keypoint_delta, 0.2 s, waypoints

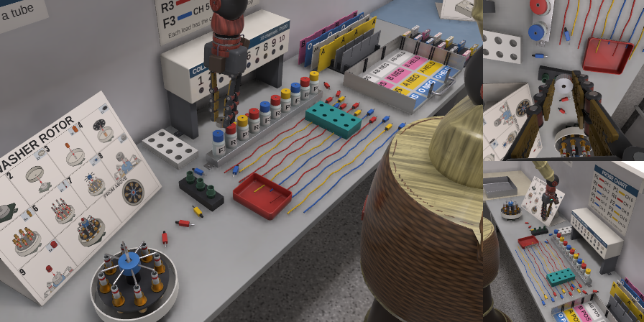R -51 656 936, -8 99 -15, 88 0 -48, 28. Base. Camera 871, 0 65 76, 100 0 0

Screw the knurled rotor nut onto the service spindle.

R463495440519499472507500509 B500500500
